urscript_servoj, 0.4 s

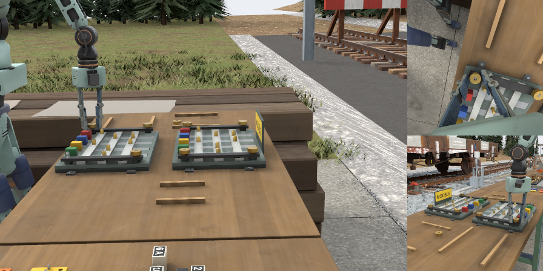R joints 40 37 19 122 -27 26 -120, 396 -166 62, -1 -1 -100, 86 51 -2, 36. Torso joints 440. Base. Camera 742 -1950 439, 1 97 -24, 100 -2 -2
servoj([0.7011, 0.6386, 0.3294, 2.1236, -0.4789, 0.4602, -2.1027])
rq_move(188)
set_torso([0.440])
set_base([0.000, 0.000, 0.0000])

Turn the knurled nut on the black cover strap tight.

servoj([0.7329, 0.6446, 0.3676, 2.1246, -0.5244, 0.4691, -2.2167])
rq_move(219)
